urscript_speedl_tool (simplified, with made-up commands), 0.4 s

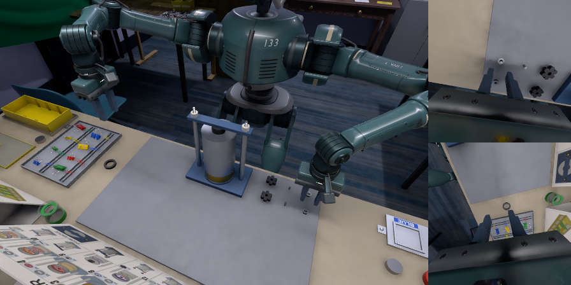R -317 426 565, 0 100 -1, -41 -1 -91, 38. L 266 614 385, 0 100 0, -91 0 40, 28. Base. Camera 672, -1 70 71, 100 2 0

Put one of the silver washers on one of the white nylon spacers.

right: speedl(in_tool([0.000, 0.000, 0.000, 0.00, 0.00, 0.00]), a=5)
right: rq_move(168)
left: speedl(in_tool([0.042, 0.000, 0.059, 0.00, 0.00, 0.00]), a=5)
left: rq_move(200)
set_base([0.000, 0.000, 0.000])
